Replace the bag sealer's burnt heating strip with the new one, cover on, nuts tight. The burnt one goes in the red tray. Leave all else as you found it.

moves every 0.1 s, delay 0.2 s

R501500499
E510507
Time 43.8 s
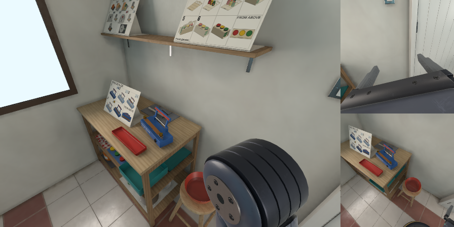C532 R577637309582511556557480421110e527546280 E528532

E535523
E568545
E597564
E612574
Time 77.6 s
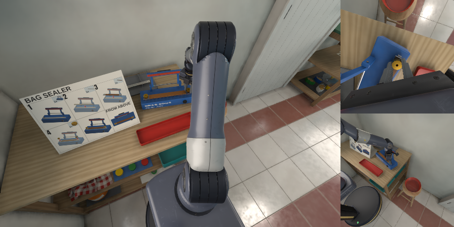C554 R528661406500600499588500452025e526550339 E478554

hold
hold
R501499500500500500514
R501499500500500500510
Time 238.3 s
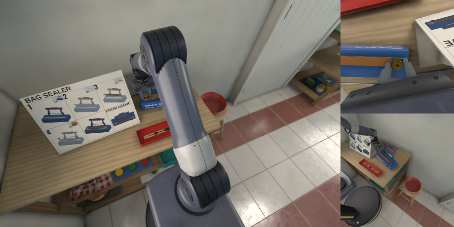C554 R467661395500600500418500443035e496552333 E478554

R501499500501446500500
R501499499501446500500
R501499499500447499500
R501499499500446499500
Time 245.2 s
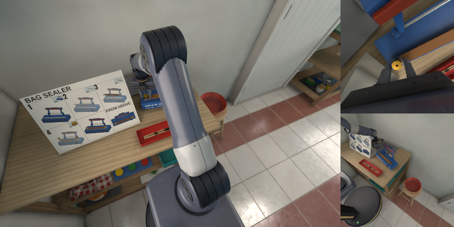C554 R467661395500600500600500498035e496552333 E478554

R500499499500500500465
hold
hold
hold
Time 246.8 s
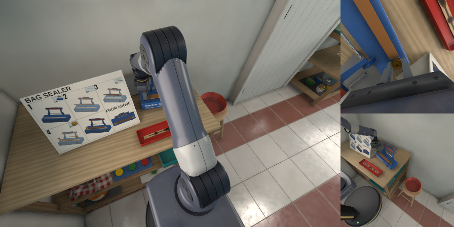C554 R467661395500600500479500402025e496552334 E478554

R501500500501555500500
R501500500500553501500
R501500500501553501500
R501500500501553500500
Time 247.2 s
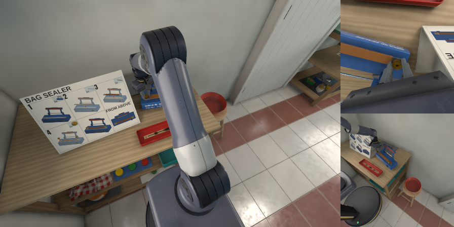C554 R467661395500600499420500440025e496552334 E478554

R501500500500554500500
R501500500500554501500
R501500500500550501500
R501500500500531500500
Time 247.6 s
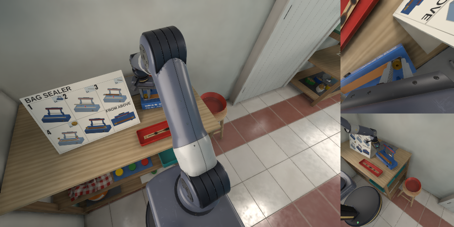C554 R467661395500600500401500517025e496552334 E478554

hold
hold
hold
R501500500500500500514
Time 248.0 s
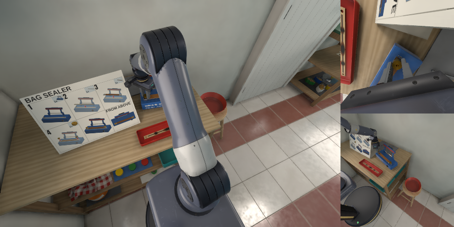C554 R467661395500600500415500552025e496552334 E478554

R501500500500500500510
hold
hold
hold
hold
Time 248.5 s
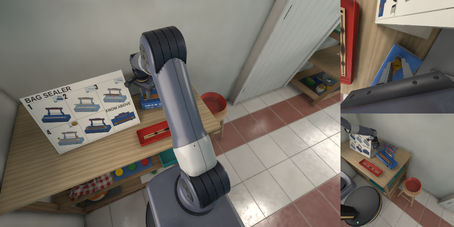C554 R467661395500600500415500553031e496552334 E478554

R501499499501487500500
R501499499500466500500
R500499499500452500500
R500499499500447500500
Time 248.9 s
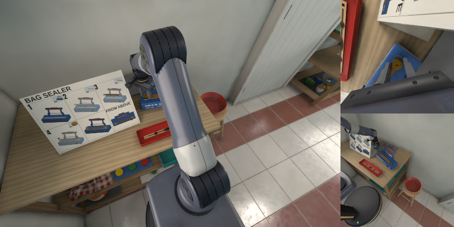C554 R467661395500600500408500539035e496552334 E478554

R501499499500447500500
R501499499500446500500
R501499499500446500500
R501499500500446500500
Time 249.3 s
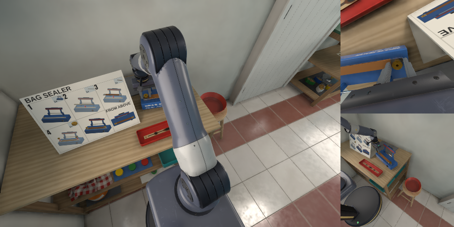C554 R467661395500600500408500462035e496552334 E478554

R501499500500446500500
R501499499500447499500
R500499499501446499500
R500500499501446500500
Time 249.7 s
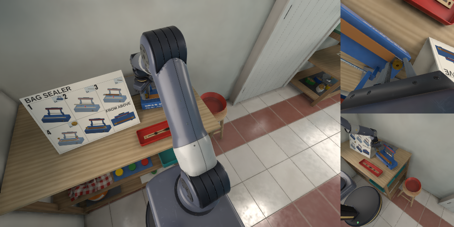C554 R467661395500600499465499406035e496552334 E478554

R501500499500446500500
R501499500500447500500
R501499500500446500500
R501499499500446500500
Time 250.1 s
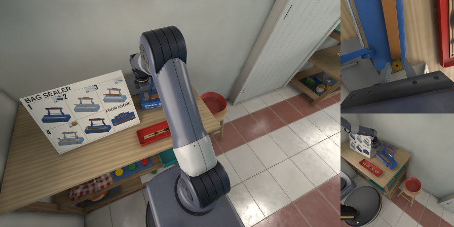C554 R467661395500600500544500410035e496552333 E478554

R501499499500446499500
R501499499500446499500
R500499499500458500500
R501499500500480501500
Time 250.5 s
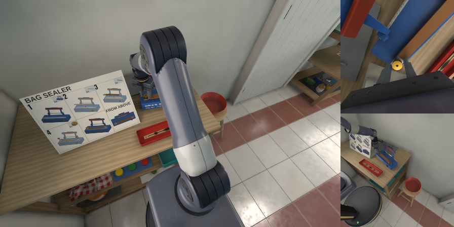C554 R467661395501600500598499480035e496552334 E478554

hold
hold
hold
R500499499501500500465
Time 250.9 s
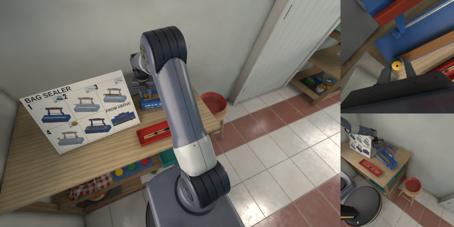C554 R467661395500600500600500498035e496552334 E478554

hold
hold
hold
R501500499500513500500
R501500499500534500500
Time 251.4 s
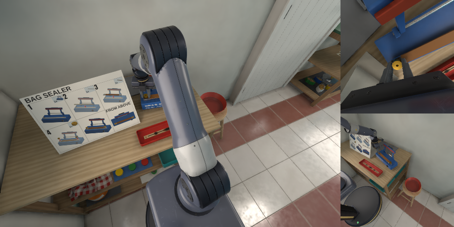C554 R467661395500600500600500498026e496552333 E478554

R501500499500548500500
R501500499500553501500
R501500499500554501500
R501500499500554501500
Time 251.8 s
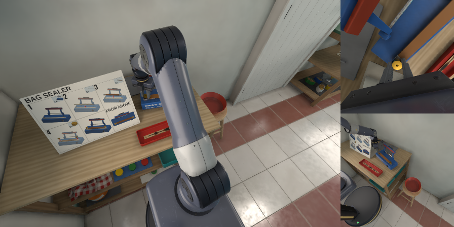C554 R467661395500600500585500447025e496552333 E478554

R501500499500554501500
R501500499500553501500
R501500500500553501500
R501500500500554501500
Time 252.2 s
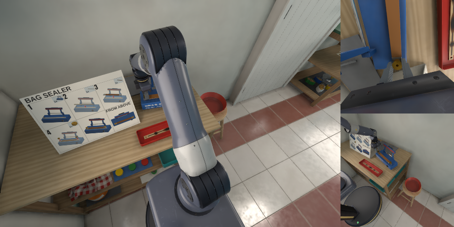C554 R467661395500600500529500404025e496552333 E478554

R501500500500554501500
R501500500500553501500
R501500500500553501500
R501500500500554501500
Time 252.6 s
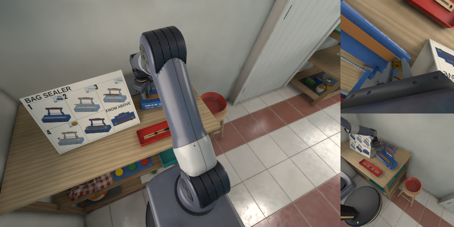C554 R467661395500600500450500413025e496552334 E478554

R501500500500553501500
R501500500500554500500
R501500500500555500500
R501500500501553501500
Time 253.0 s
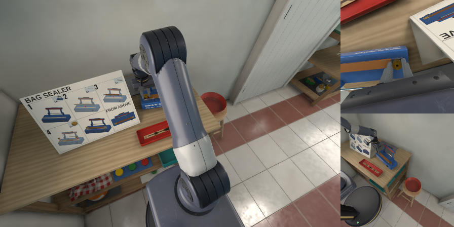C554 R467661395500600500403500475025e496552334 E478554

R501500500501541501500
R501500500500520500500
hold
hold
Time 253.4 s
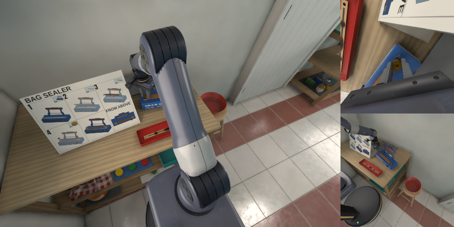C554 R467661395500600500412500548025e496552334 E478554

R501500500500499500514
R501500500500499500510
hold
hold
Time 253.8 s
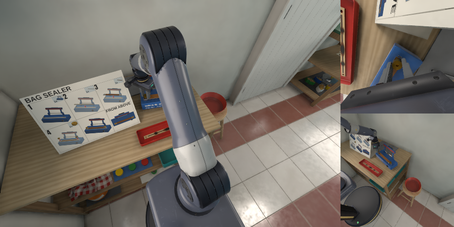C554 R467661395500600500415500552032e496552334 E478554

R501499499500496500500
R501499499500477500500
R501499499500457500500
R500499499500448500500
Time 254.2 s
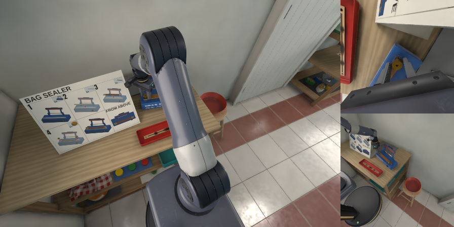C554 R467661395500600500413501550035e496552334 E478554

R500499500500446500500
R501499500500446500500
R501499499500446500500
R501499499500447500500
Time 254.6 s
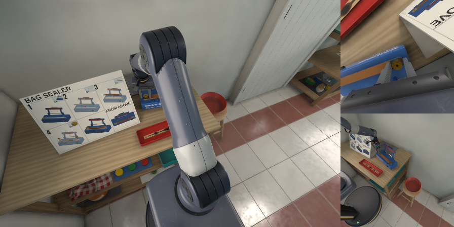C554 R466661395500600500404500470035e496552334 E478554

R501499499500446500500
R501499499500447500500
R501499499500447500500
R501499500501446500500
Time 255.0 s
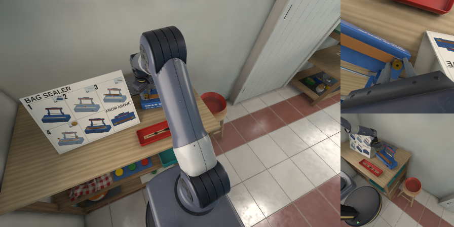C554 R467661395500600500447500415035e496552334 E478554

R501499500501446500500
R500499499500447499500
R500500499500447499500
R501500499500446500500
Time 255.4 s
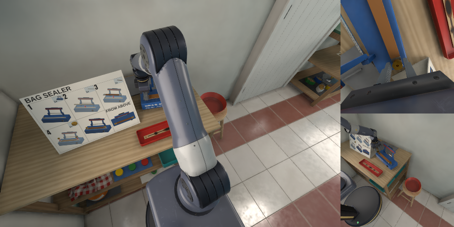C554 R467661395500600500525500403035e496552334 E478554

R501499499500446500500
R501499500500446500500
R501499500500450500500
R501499499501470500500
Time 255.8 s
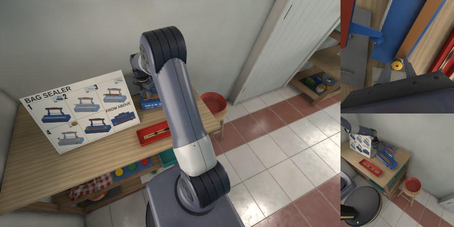C554 R467661395500600500587500451035e496552334 E478554

R500499499501489500500
R500499499500498500500
hold
hold
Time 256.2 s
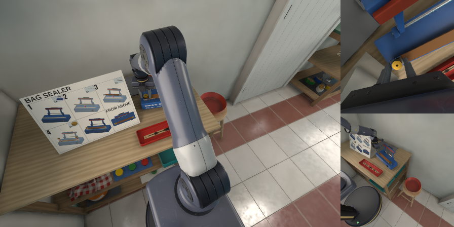C554 R466661395500600500600500498035e496552333 E478554

R501499500500500500465
hold
R501500499
hold
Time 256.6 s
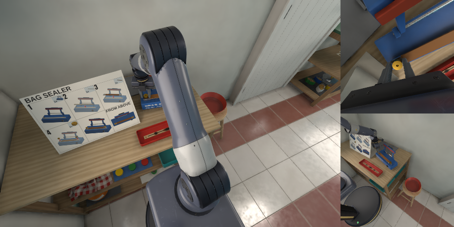C554 R467661395500600500600500498027e496552334 E478554

R501500499500504500500
R501500499500521501500
R501500499500540501500
R501500499500549501500
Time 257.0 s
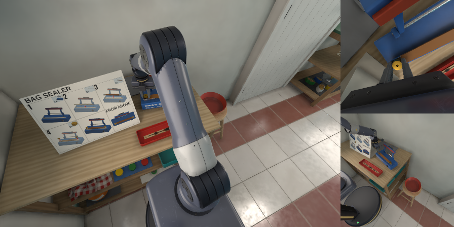C554 R467661395500600500600500492025e496552334 E478554

R501500499500550501500
R500500499500549501500
R500500499500550501500
R500500499500550501500
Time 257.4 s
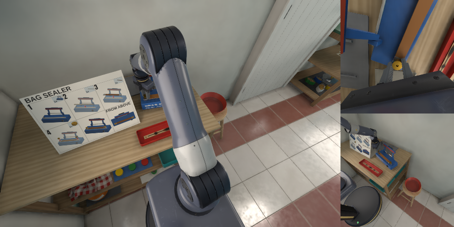C554 R467661395500600500562500422025e496552334 E478554

R500500499500549501500
R500500500500550501500
R500500500500550501500
R500500500501550501500
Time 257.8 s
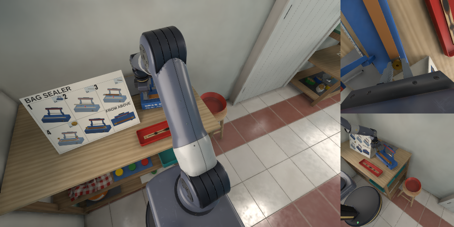C554 R467661395500600500501500400025e496552334 E478554

R500500500501551501500
R500500500500550500500
R500500500500550500500
R500500500501549501500
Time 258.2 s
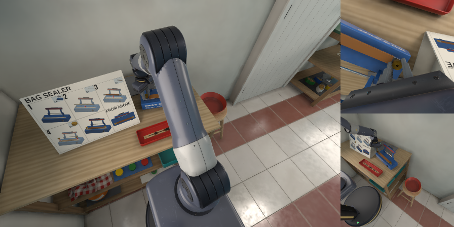C554 R467661395500600500431500427025e496552334 E478554

R500500500501551501500
R501500500500550501500
R501500500500546501500
R501500500500529500500
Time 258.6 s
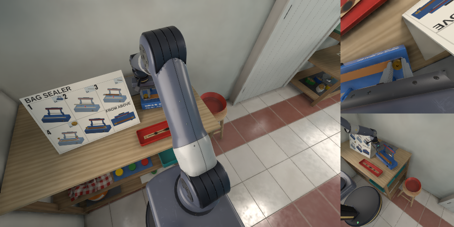C554 R467661395500600500400500494025e496552334 E478554

hold
R501500500500503500500
hold
R501500500500501500517
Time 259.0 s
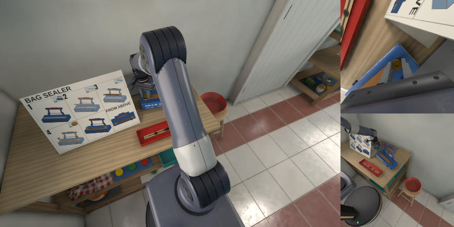C554 R467661395500600500404500527026e496552334 E478554

hold
hold
hold
hold
hold
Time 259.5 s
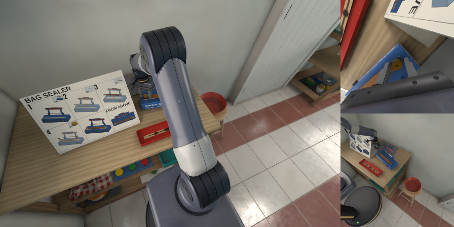C554 R467661395500600500404500528043e496552334 E478554

R501489499501500500540
R502480498501500501540
R507474494505500502540
R514473491510500503540
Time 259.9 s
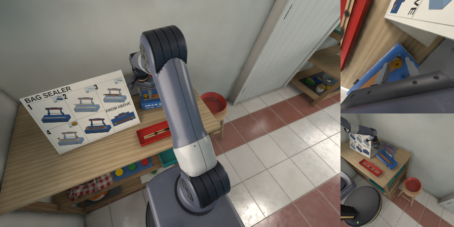C554 R467658395500600500404500528050e496551333 E478554

R521473486515500505540
R525477483518500506537
R527479482520500506500
R527479482520500506500
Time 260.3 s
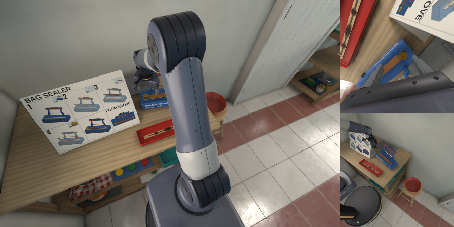C554 R475646389493597521405487527091e506536316 E478554

R527478482519500506500
R526478481519500506500
R523481484517500505500
R519485487514500504500
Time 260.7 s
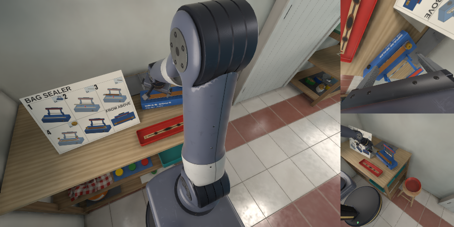C554 R485638383486588546406473522110e514529301 E478554

R515488490511500504500
R511491493508500503500
R507495497
R502499500501500500500
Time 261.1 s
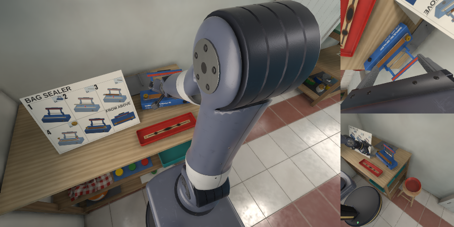C554 R492632377480576562408463515110e521525287 E478554

hold
R501500500
hold
hold
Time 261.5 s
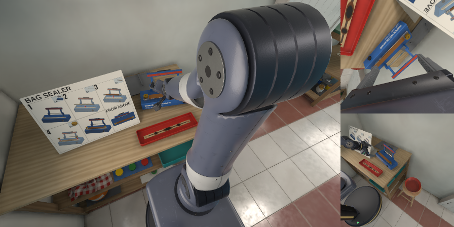C554 R493631377480574564408463515110e522525285 E478554

hold
hold
hold
hold
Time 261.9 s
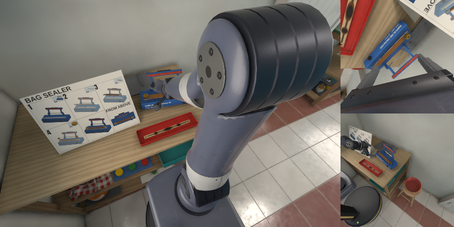C554 R493631377480574564408463515110e522525285 E478554

hold
hold
hold
hold
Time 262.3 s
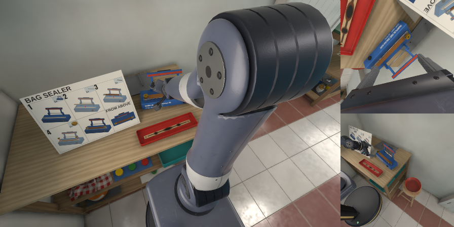C554 R493631377480574564408463515110e522525285 E478554

done
